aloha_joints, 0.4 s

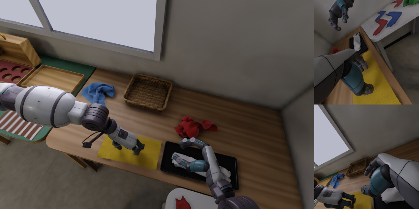R joints 100 77 -89 118 103 -12 43, 674 -216 201, 2 86 -52, 100 -3 0, 37, tips 21 29 153, 30 87 154, 6 87 154. L joints 103 44 -95 112 77 -44 -6, 623 7 36, 0 1 -100, -27 96 1, 59, tips 21 -18 153, 30 -98 154, 6 -98 154. Torso joints 410. Base. Camera 441 -191 777, 54 22 -81, 46 -88 7
[1.805, 0.765, -1.653, 1.953, 1.340, -0.763, -0.102, 0.50, 0.021, -0.018, 0.153, 0.030, -0.098, 0.154, 0.006, -0.098, 0.154, 1.750, 1.350, -1.547, 2.051, 1.802, -0.218, 0.757, 0.31, 0.021, 0.029, 0.153, 0.030, 0.087, 0.154, 0.006, 0.087, 0.154, 0.410, 0.000, 0.000, 0.000]

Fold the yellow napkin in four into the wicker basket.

[1.794, 0.762, -1.655, 1.947, 1.330, -0.756, -0.104, 0.50, 0.022, -0.018, 0.153, 0.030, -0.098, 0.154, 0.006, -0.098, 0.154, 1.751, 1.350, -1.548, 2.052, 1.798, -0.217, 0.760, 0.32, 0.021, 0.029, 0.153, 0.030, 0.087, 0.154, 0.006, 0.087, 0.154, 0.410, 0.000, 0.000, 0.000]
